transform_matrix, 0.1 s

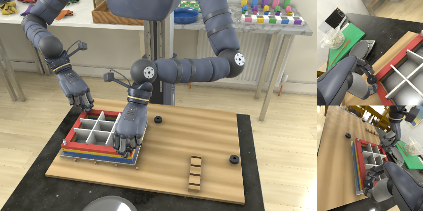R 444 -57 79, 0 0 -100, 40 92 0, 19, tips 16 30 124, 25 63 125, 7 65 126, -10 42 57, -22 41 51. L 558 171 79, 0 -1 -100, -100 -3 0, 28, tips 16 -25 124, 24 -67 125, 6 -68 125, -10 -42 59, -22 -41 53. Base. Camera 994 453 635, -72 -30 -62, -37 93 -2
right matrix: -0.918 0.397 -0.004 0.444 0.397 0.918 0.004 -0.057 0.006 0.002 -1.000 0.079; gripper: 0.019; thumb: 0.016 0.030 0.124; index: 0.025 0.063 0.125; middle: 0.007 0.065 0.126; ring: -0.010 0.042 0.057; little: -0.022 0.041 0.051
left matrix: 0.027 -1.000 -0.001 0.558 -1.000 -0.027 -0.010 0.171 0.010 0.001 -1.000 0.079; gripper: 0.028; thumb: 0.016 -0.025 0.124; index: 0.024 -0.067 0.125; middle: 0.006 -0.068 0.125; ring: -0.010 -0.042 0.059; little: -0.022 -0.041 0.053
base: 0.000 0.000 0.000

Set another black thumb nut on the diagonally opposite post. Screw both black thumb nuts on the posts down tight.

right matrix: -0.631 0.776 0.000 0.447 0.776 0.631 -0.003 -0.060 -0.002 -0.002 -1.000 0.079; gripper: 0.004; thumb: 0.017 0.056 0.114; index: 0.022 0.051 0.121; middle: 0.006 0.049 0.119; ring: -0.011 0.043 0.056; little: -0.021 0.041 0.051
left matrix: 0.416 -0.910 -0.002 0.560 -0.910 -0.416 -0.002 0.171 0.001 0.002 -1.000 0.079; gripper: 0.029; thumb: 0.016 -0.024 0.124; index: 0.023 -0.069 0.126; middle: 0.006 -0.069 0.125; ring: -0.010 -0.041 0.064; little: -0.021 -0.040 0.057
base: 0.000 0.000 -0.001
